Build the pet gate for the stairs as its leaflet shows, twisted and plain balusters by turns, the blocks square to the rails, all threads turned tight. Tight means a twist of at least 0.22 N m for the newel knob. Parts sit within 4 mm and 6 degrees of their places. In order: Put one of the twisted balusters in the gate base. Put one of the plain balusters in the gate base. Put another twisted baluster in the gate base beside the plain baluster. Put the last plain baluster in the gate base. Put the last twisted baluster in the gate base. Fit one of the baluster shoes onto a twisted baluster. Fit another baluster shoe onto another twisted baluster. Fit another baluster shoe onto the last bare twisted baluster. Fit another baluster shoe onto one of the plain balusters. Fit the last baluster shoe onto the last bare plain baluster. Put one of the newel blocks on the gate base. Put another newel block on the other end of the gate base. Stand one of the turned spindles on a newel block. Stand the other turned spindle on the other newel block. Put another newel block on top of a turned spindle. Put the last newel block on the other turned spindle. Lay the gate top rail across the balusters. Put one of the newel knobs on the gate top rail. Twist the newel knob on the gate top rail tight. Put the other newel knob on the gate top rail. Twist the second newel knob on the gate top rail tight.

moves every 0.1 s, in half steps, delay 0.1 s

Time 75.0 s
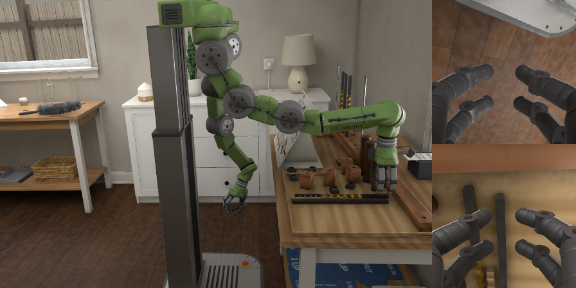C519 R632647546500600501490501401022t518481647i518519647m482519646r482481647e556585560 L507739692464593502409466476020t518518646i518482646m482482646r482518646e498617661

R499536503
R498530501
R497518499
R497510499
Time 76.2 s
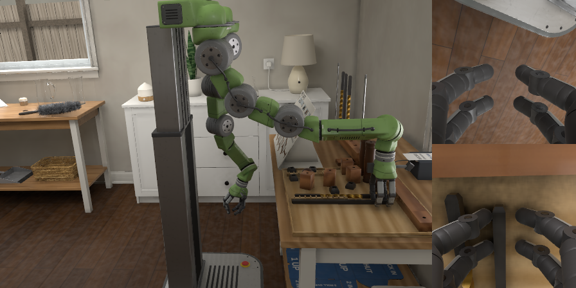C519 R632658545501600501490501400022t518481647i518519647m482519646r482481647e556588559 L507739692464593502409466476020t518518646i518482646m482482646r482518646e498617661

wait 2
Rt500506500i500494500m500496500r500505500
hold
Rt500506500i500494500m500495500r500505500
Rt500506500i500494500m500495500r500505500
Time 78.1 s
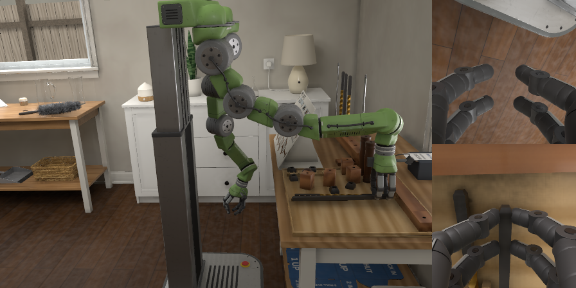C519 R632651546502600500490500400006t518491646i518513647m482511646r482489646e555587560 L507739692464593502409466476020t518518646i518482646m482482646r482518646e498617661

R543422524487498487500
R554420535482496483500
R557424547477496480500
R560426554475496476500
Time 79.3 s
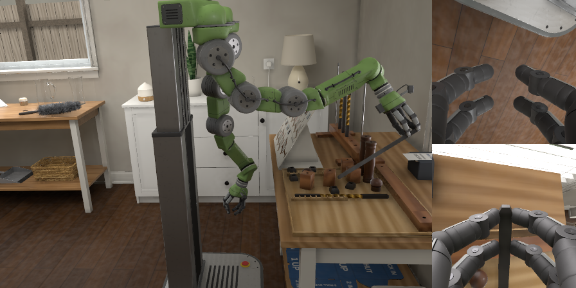C519 R665604574550577460487461409006t518491646i518513647m482511646r482489646e561577584 L507739692464593502409466476020t518518646i518482646m482482646r482518646e498617661

R531416551483496468500
R528414554485496467500
R522412556486496464500
R517414560486494464500
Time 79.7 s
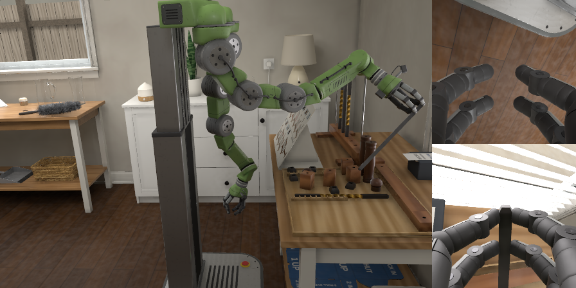C519 R673586585568557453479454414006t518491646i518513647m482511646r482489646e561575592 L507739692464593502409466476020t518518646i518482646m482482646r482518646e498617661

R515414565489494466500
R508418571493494465500
R501426575497492465500
R495432582500490468500
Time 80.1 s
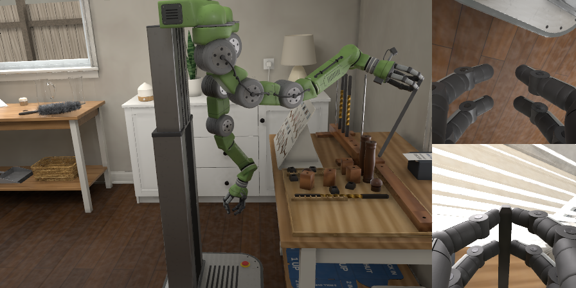C519 R677568599581533452469454417006t518491646i518513647m482511646r482489646e560574599 L507739692464593502409466476020t518518646i518482646m482482646r482518646e498617661

R489442588503488470500
R480452593507486470500
R473464597510486474500
R469476598512484479500
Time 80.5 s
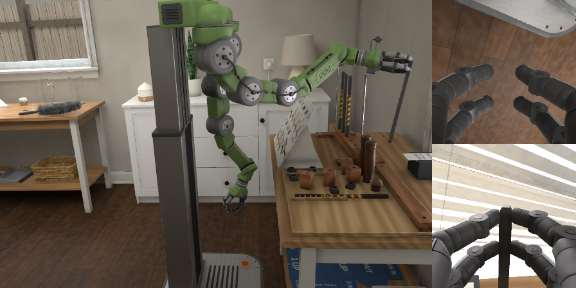C519 R676555618590514460467464413006t518491646i518513647m482511646r482489646e557574607 L507739692464593502409466476020t518518646i518482646m482482646r482518646e498617661

R465486600513482481500
R459498600514482485500
R454508599515482487500
R451512596515482489500
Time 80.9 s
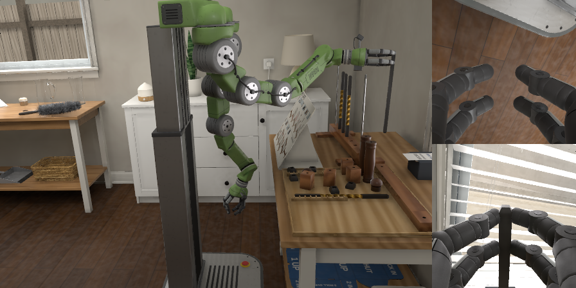C519 R669552640596505472473477406006t518491646i518513647m482511646r482489646e551576613 L507739692464593502409466476020t518518646i518482646m482482646r482518646e498617661

R450518592514482491500
R447524589515482493500t500529482i500456470m500460471
R444532586515482495500
R446540574513482496500
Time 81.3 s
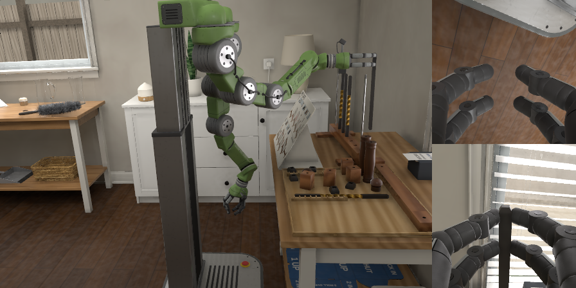C519 R659556661599500485485489402006t518491646i518513647m482511646r482489646e545579619 L507739692464593502409466476020t518518646i518482646m482482646r482518646e498617661

R455548561512486498500
R466552543510490499500
R478546524508492499500
R489536510
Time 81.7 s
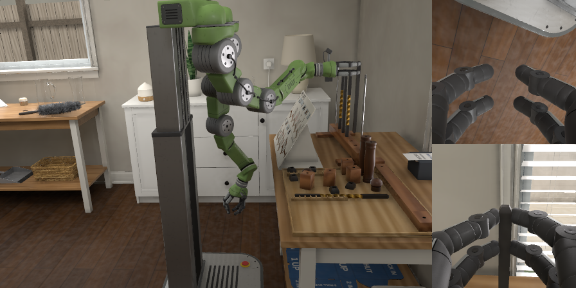C519 R649566675600499495495498400006t518491646i518513647m482511646r482489646e539584621 L507739692464593502409466476020t518518646i518482646m482482646r482518646e498617661

R494518500
R495508497
R497502497
hold
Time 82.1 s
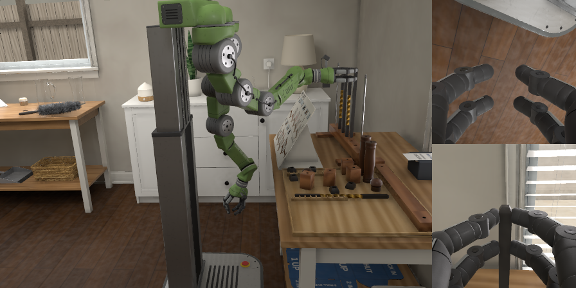C519 R648572677600500497497500400006t518491646i518513647m482511646r482489646e537586620 L507739692464593502409466476020t518518646i518482646m482482646r482518646e498617661

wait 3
R497496497
R496496495
hold
hold
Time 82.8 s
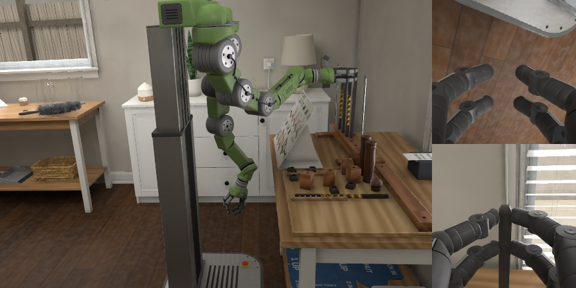C519 R648572677600500497497500400006t518491646i518513647m482511646r482489646e537586620 L507739692464593502409466476020t518518646i518482646m482482646r482518646e498617661

hold
R497496499
R496498501
R497500503497500499500
R496500506496500499500
R496504506496500499500
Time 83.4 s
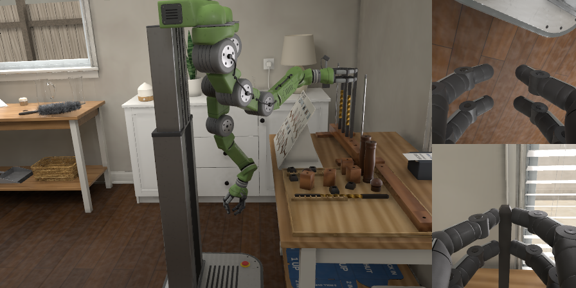C519 R648572677600499497497499400006t518491646i518513647m482511646r482489646e537586620 L507739692464593502409466476020t518518646i518482646m482482646r482518646e498617661

R495508504
R496512501
R498516501
R497524499498498501500
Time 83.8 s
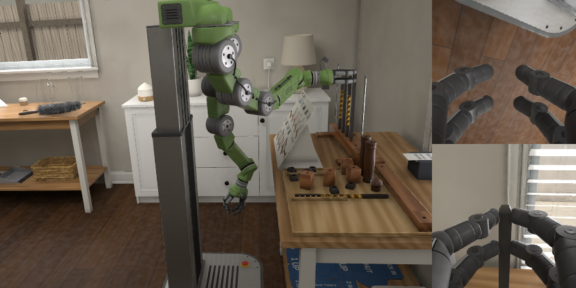C519 R648574678600499497497497400006t518491646i518513647m482511646r482489646e537586621 L507739692464593502409466476020t518518646i518482646m482482646r482518646e498617661

R497528499
R497528499500500500500
R497524499
R497516497
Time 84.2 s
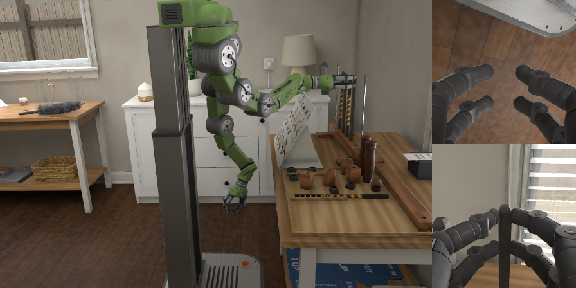C519 R648580679600500497497496400006t518491646i518512647m482511646r482489646e537587620 L507739692464593502409466476020t518518646i518482646m482482646r482518646e498617661

R497508497
hold
hold
Rt500523488i500465480m500467480r500531482
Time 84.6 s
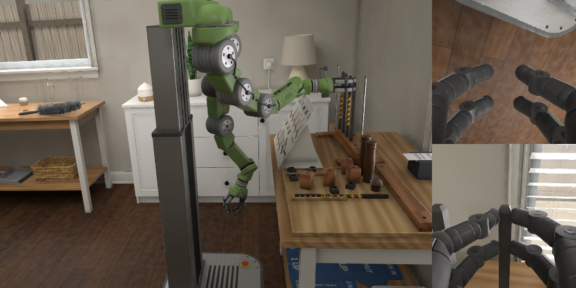C519 R648583679600499497497496400006t518491646i518512647m482511646r482489646e537588620 L507739692464593502409466476020t518518646i518482646m482482646r482518646e498617661

Rt500508497i500487495m500488495r500512496
Rt500499500i500500501m500501500r500500501
R497498499i500501500r500499500
Rt500499499i500501499m500501499r500499499
Rt500499499i500501499m500501499r500499499
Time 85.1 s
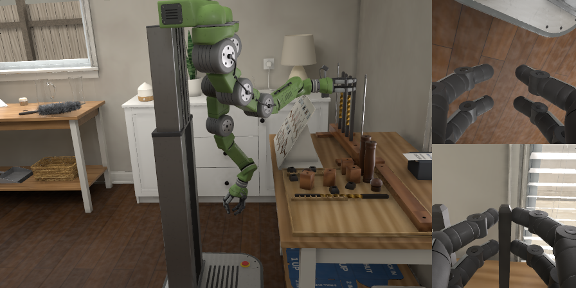C519 R648583679600500497497497400011t518488647i518515648m482514646r482487647e537588620 L507739692464593502409466476020t518518646i518482646m482482646r482518646e498617661

Rt500494499i500505499m500505500r500495499
Rt500491500i500507500m500508501r500492500
Rt500493500i500505500m500506501r500493500
Ri500502500m500502500r500497500
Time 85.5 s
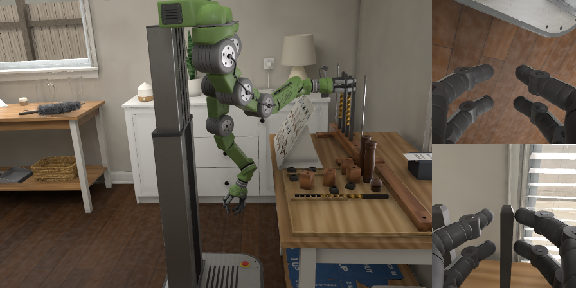C519 R648583679600499497497497400023t518481646i518520647m482519646r482482646e537588620 L507739692464593502409466476020t518518646i518482646m482482646r482518646e498617661

hold
R491494499
R482490497
R468482498
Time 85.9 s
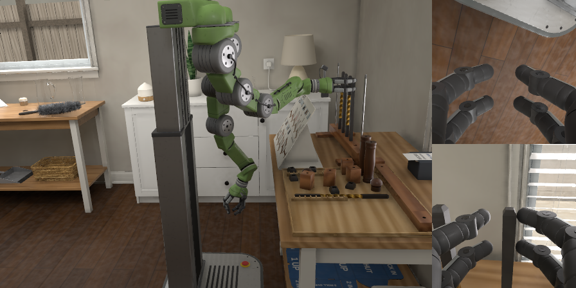C519 R647583679600500497497497400025t518479646i518521647m482520646r482480646e536588620 L507739692464593502409466476020t518518646i518482646m482482646r482518646e498617661

R454474496498502501500
R449462487496504508500
R453450473494506513500e480510492
R468440454492508521500e492498494
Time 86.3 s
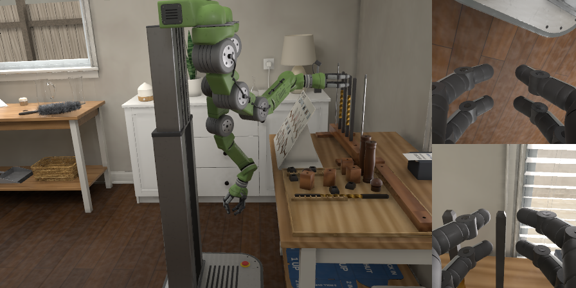C519 R638576677600503496496494400025t518479646i518521647m482520646r482480646e532591619 L507739692464593502409466476020t518518646i518482646m482482646r482518646e498617661

R483434436492508528500e507486496
R502428422495506531500
R516434413500504532500
R528438405505504530500
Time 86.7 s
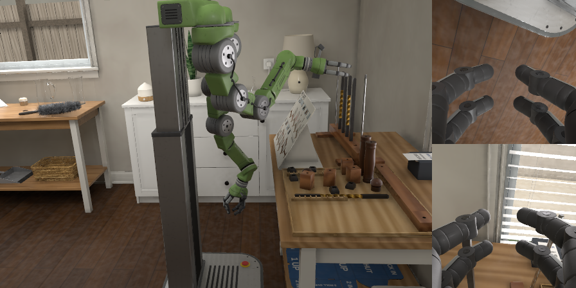C519 R636564663597522491494489401025t518479646i518521647m482520646r482480646e532589617 L507739692464593502409466476020t518518646i518482646m482482646r482518646e498617661

R534448403509502527500
R539462401512500525500
R544478402512500525500
R545498399511502526500
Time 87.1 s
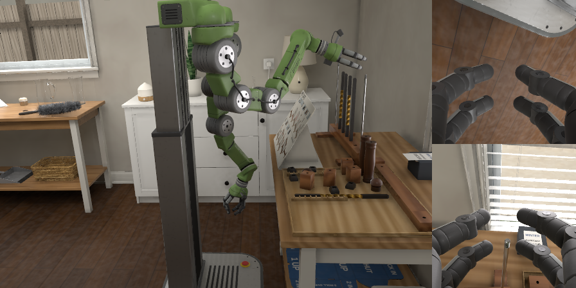C519 R643555643591542493495495400025t518479646i518521647m482520646r482480646e542581611 L507739692464593502409466476020t518518646i518482646m482482646r482518646e498617661

R546516401509502527500
R541534405507504527500
R535546409507504527500
R530560412505504528500
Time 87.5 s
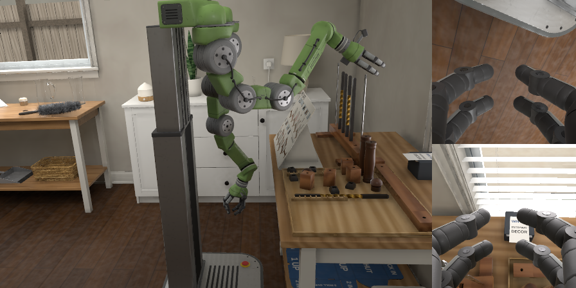C519 R653560623580559495494500400025t518479646i518521647m482520646r482480646e552576601 L507739692464593502409466476020t518518646i518482646m482482646r482518646e498617661

R525568414503504528500
R518574419503504528500
R513576422503504528500
R506580427503504528500
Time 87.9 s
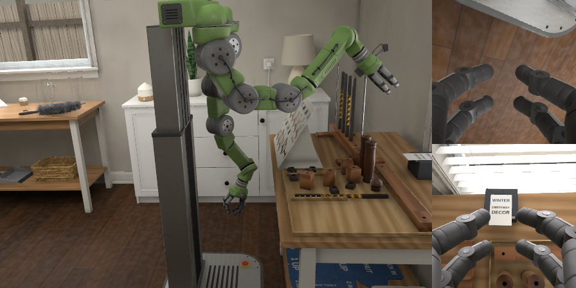C519 R658576605566575495491501400025t518479646i518521647m482520646r482480646e557576591 L507739692464593502409466476020t518518646i518482646m482482646r482518646e498617661

R500584429503504528500
R496584430502502527500
R492584431502502527500
R486586431500502527500
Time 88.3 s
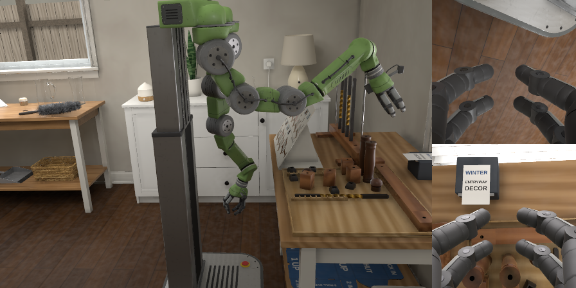C519 R658594590549587495489501401025t518479646i518521647m482520646r482480646e560577583 L507739692464593502409466476020t518518646i518482646m482482646r482518646e498617661

R480586433500502527500
R476586434502502527500
R473584435502502527500
R467584437502500525500
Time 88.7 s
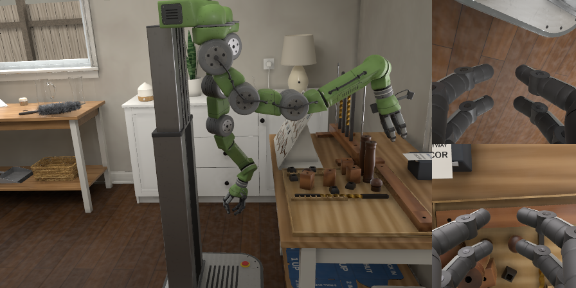C519 R653614576531595496487500401025t518479646i518521647m482520646r482480646e561579575 L507739692464593502409466476020t518518646i518482646m482482646r482518646e498617661

R461584439504500524500
R455584441504500524500
R454578443504498524500
R455572452503498522500
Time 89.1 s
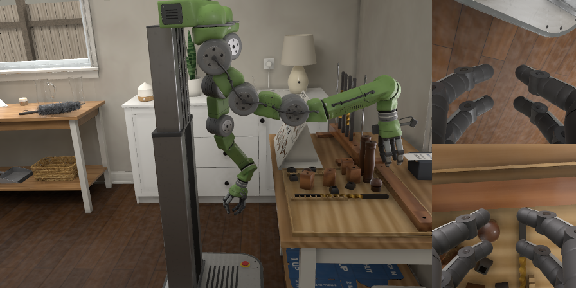C519 R645632563513599498488500401025t518479646i518521647m482520646r482480646e560582569 L507739692464593502409466476020t518518646i518482646m482482646r482518646e498617661

R458562461504500518500
R466544473502500512500
R478526484501500508500
R490510495
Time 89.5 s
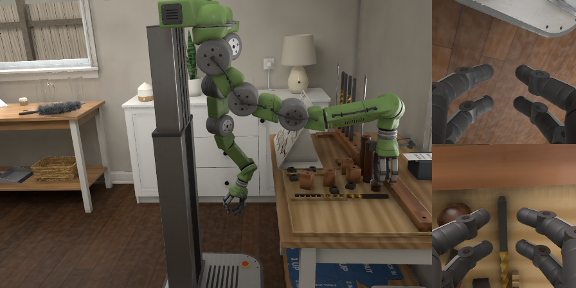C519 R637644556501600501488501401025t518479646i518521647m482520646r482480646e559584564 L507739692464593502409466476020t518518646i518482646m482482646r482518646e498617661

hold
R498498501
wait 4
R499498503
hold
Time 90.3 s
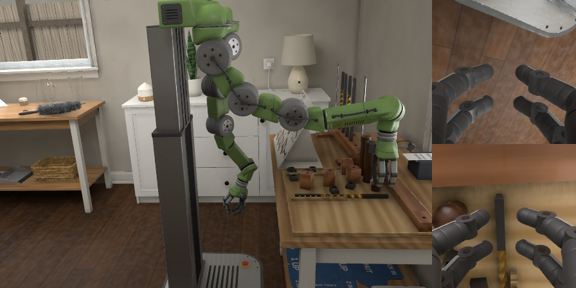C519 R636645555500600500488500401025t518479646i518521647m482520646r482480646e559584564 L507739692464593502409466476020t518518646i518482646m482482646r482518646e498617661

hold
hold
R498504501t500501500i500497499m500498500r500502500
R496512501500498500500t500507498i500488496m500490497r500510497
R497526503t500502499i500496499m500497499r500503499
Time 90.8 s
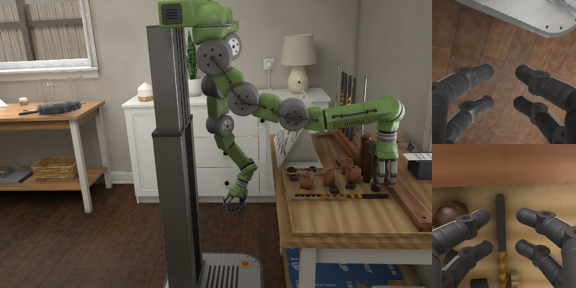C519 R636646556500600500488500401023t518480646i518519646m482519646r482481646e559584564 L507739692464593502409466476020t518518646i518482646m482482646r482518646e498617661

R497536503t500508497i500489496m500489496r500511496
R496538501t500497501i500506502m500505502r500495502
R496534501t500497502
R498524501
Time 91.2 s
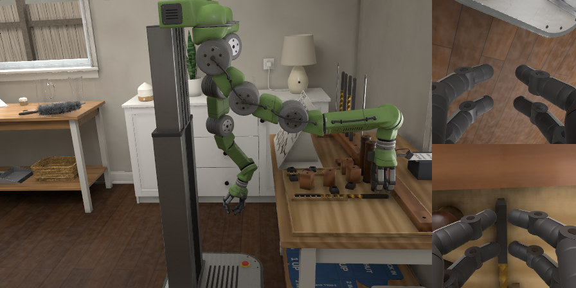C519 R636653556500600500489500401014t518484645i518514645m482514645r482486645e559586564 L507739692464593502409466476020t518518646i518482646m482482646r482518646e498617661

R498516501
R497510497
R496508495
R497506497
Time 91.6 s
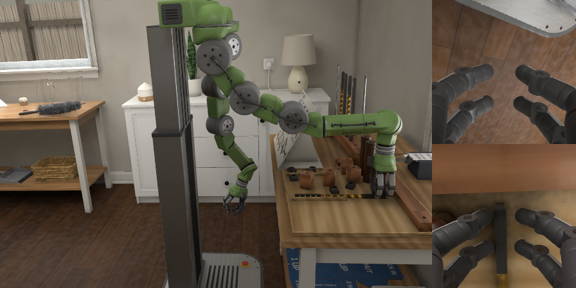C519 R636657556500600500489500401022t518481647i518519646m482519646r482481646e559587564 L507739692464593502409466476020t518518646i518482646m482482646r482518646e498617661

R499506496
hold
R497500497
R497500499
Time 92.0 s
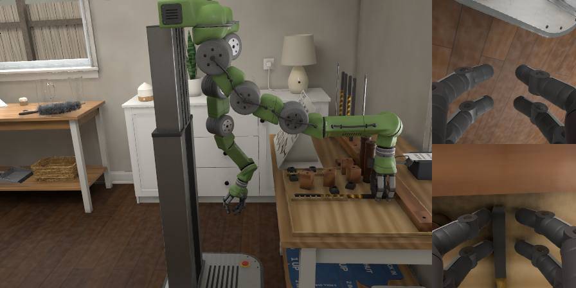C519 R636658555500600500489500401022t518481647i518519646m482519647r482481646e559587564 L507739692464593502409466476020t518518646i518482646m482482646r482518646e498617661

hold
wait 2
Rt500505500i500496500m500495500r500505500
hold
Rt500505500i500496500m500495500r500505500
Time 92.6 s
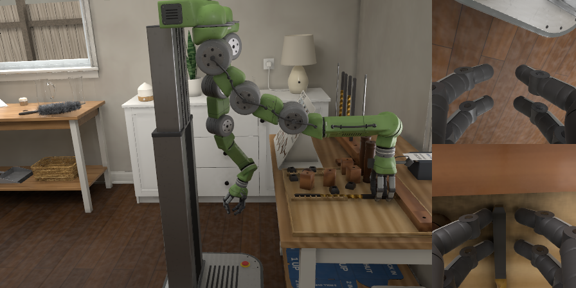C519 R636658555500600500489500401018t518483647i518518646m482517647r482482647e559587564 L507739692464593502409466476020t518518646i518482646m482482646r482518646e498617661

Rt500506500i500496500m500495500r500505500
Rt500505500i500496500m500495500r500505500
Rt500506500i500496500m500495500r500505500
Rt500506497i500491496m500490496r500509496
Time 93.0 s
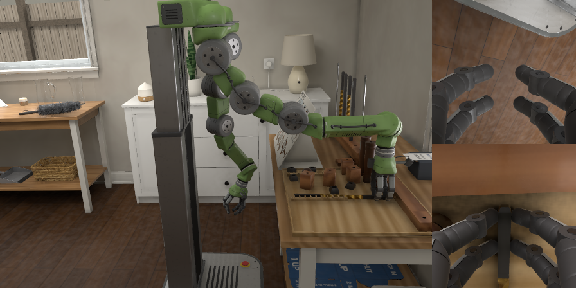C519 R636658555500600500489500401010t518488647i518514647m482513647r482487647e559587564 L507739692464593502409466476020t518518646i518482646m482482646r482518646e498617661

Rt500518490i500475487m500474486r500525486
Rt500527482i500461474m500461473r500538474
Rt500529481i500460472m500460471r500540472
R498494501t500528482i500460473r500539473
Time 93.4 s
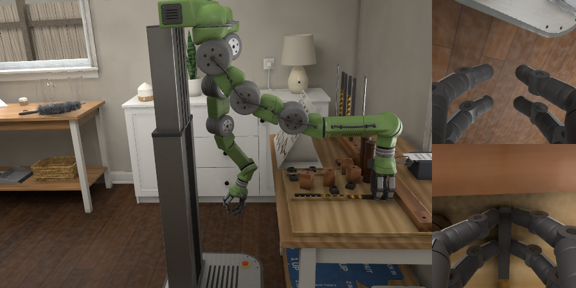C519 R636658555500600500489500401006t518491646i518513646m482511646r482489646e559587564 L507739692464593502409466476020t518518646i518482646m482482646r482518646e498617661

R498488501t500527483
R498476501
R498464501
R502450499499500498500
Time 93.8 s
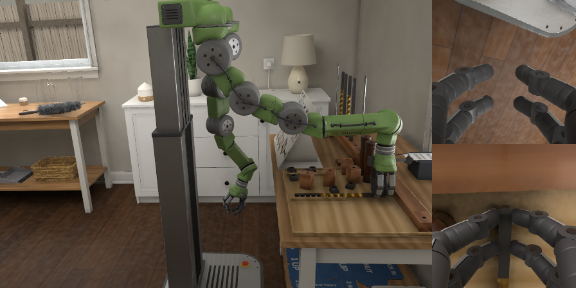C519 R636655555500600500489500401006t518491646i518513645m482511646r482489646e559587564 L507739692464593502409466476020t518518646i518482646m482482646r482518646e498617661

R511438501499498496500
R520424504499498492500
R530414509498496486500
R537410517496494480500
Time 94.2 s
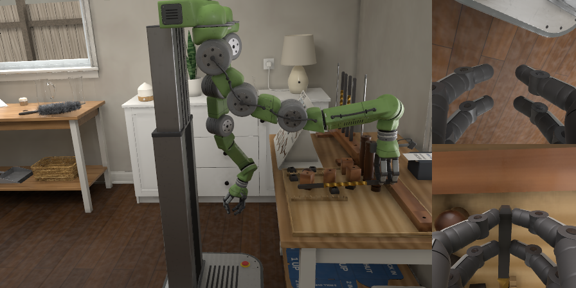C519 R639642556507600500490500400006t518491646i518513645m482511646r482489646e559585564 L507739692464593502409466476020t518518646i518482646m482482646r482518646e498617661

R537410530494494477500
R535410543496494474500
R526412555498494475500
R519416563498494475500
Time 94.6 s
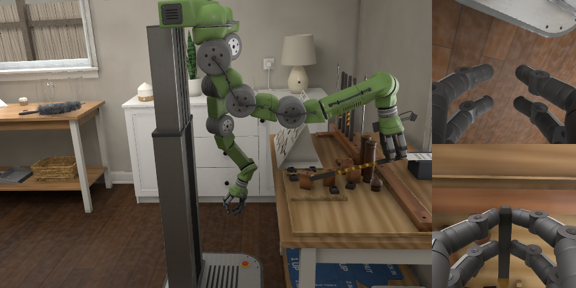C519 R648623563525597497495498400006t518491646i518513645m482511646r482489646e558583567 L507739692464593502409466476020t518518646i518482646m482482646r482518646e498617661

R510418570498494475500
R503422575498494473500
R498422577500494473500
R491422576500496473500
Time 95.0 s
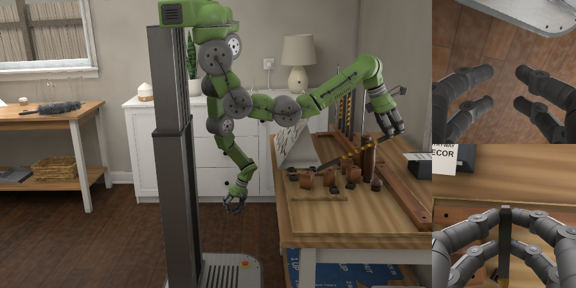C519 R651606578544590497499497400006t518491646i518513645m482511646r482489646e555583574 L507739692464593502409466476020t518518646i518482646m482482646r482518646e498617661

R489420575501498472500
R484422573501498472500e482510535
R479422572501500472500e481510533
R477422573501502470500e480510536 Le497500499
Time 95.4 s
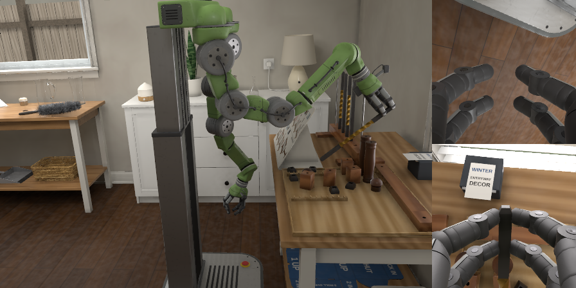C519 R649589594562578498500498400006t518491646i518513645m482511646r482489646e550586581 L507739692464593502409466476020t518518646i518482646m482482646r482518646e498617661

R477422573503502470500
R477428577503502470500
R475434580503500470500
R475440584501500470500
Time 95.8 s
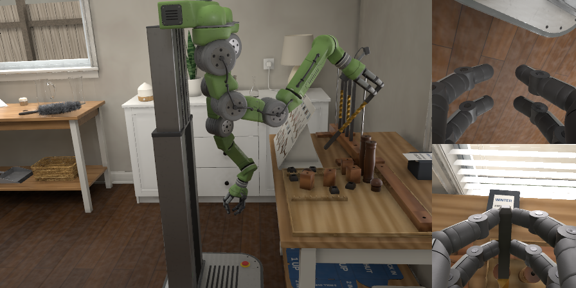C519 R645573610579562498498499400006t518491646i518513646m482511646r482489646e545588589 L507739692464593502409466476020t518518646i518482646m482482646r482518646e498617661

R477444590500498473500
R478450593500498473500
R481460597499498471500
R489470596501500470500
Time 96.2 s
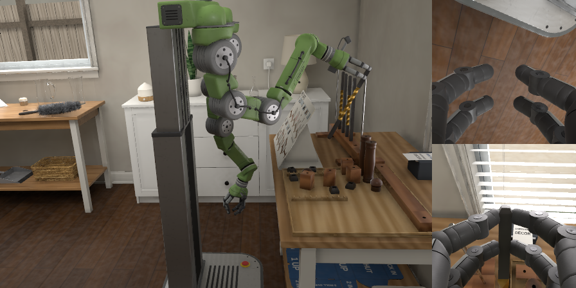C519 R641561630590544498498499400006t518491646i518513646m482511646r482489646e540589599 L507739692464593502409466476020t518518646i518482646m482482646r482518646e498617661

R497480594500502468500
R508496588500504466500
R519512578501504464500
R525530565501502466500
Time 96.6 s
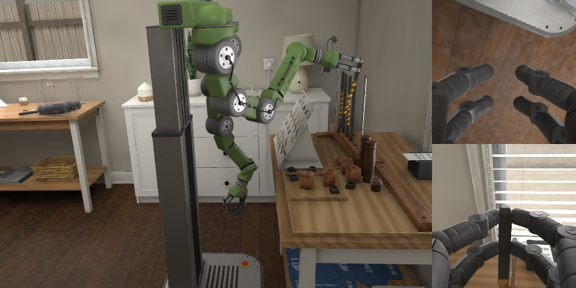C519 R642558650598521496496500400006t518491646i518513646m482511646r482489646e536590608 L507739692464593502409466476020t518518646i518482646m482482646r482518646e498617661

R525546551501498470500
R519552532499496477500
R509550516499496485500
R504538505
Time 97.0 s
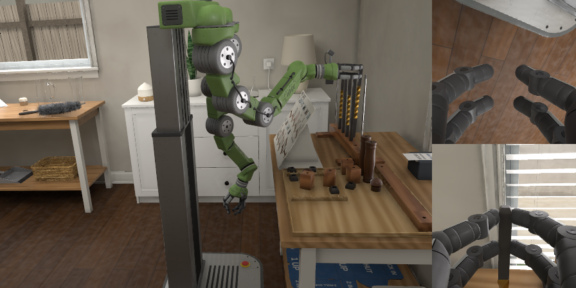C519 R647567660600502496496500400006t518491646i518513646m482511646r482489646e535594610 L507739692464593502409466476020t518518646i518482646m482482646r482518646e498617661

R500524500
R499508498499500498500
hold
R497498497
